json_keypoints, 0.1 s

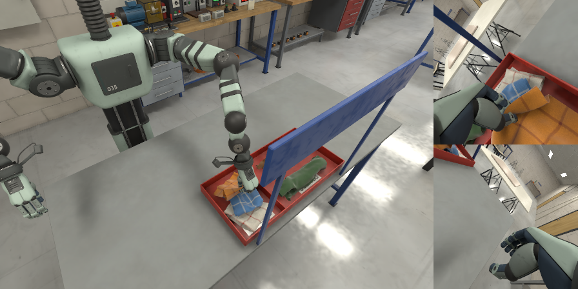R 348 -376 169, 0 0 -100, 100 4 0, 35, tips 13 16 105, 18 63 105, 3 63 105, -11 63 102. L 613 199 74, -25 0 -97, -97 -2 25, 0, tips 10 -27 105, 18 -39 105, 4 -40 106, -11 -38 103. Base. Camera 927 -124 770, -57 39 -72, 57 82 -1
{"right": {"points": [348.1, -376.0, 289.2, 320.8, -377.4, 169.2, 375.3, -375.1, 169.2], "thumb": [12.7, 15.6, 104.7], "index": [17.5, 62.6, 105.1], "middle": [3.1, 63.0, 105.5], "ring": [-10.5, 63.0, 102.2]}, "left": {"points": [643.0, 199.1, 189.7, 603.1, 198.8, 76.1, 622.5, 199.2, 71.1], "thumb": [10.5, -27.0, 104.7], "index": [18.0, -39.5, 104.6], "middle": [3.6, -39.6, 105.9], "ring": [-11.0, -38.4, 102.7]}, "base": [0.0, 0.0, 0.000]}

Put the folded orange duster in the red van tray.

{"right": {"points": [348.2, -376.1, 289.1, 320.7, -377.5, 169.2, 375.5, -375.1, 169.1], "thumb": [12.6, 15.4, 104.5], "index": [17.1, 63.5, 105.0], "middle": [3.1, 62.9, 105.5], "ring": [-10.1, 63.7, 102.5]}, "left": {"points": [656.9, 199.0, 184.1, 617.2, 198.8, 70.4, 636.5, 199.2, 65.4], "thumb": [16.6, -57.7, 90.7], "index": [15.2, -23.0, 95.8], "middle": [4.0, -30.3, 99.9], "ring": [-11.0, -38.1, 102.5]}, "base": [0.1, 0.1, 0.000]}
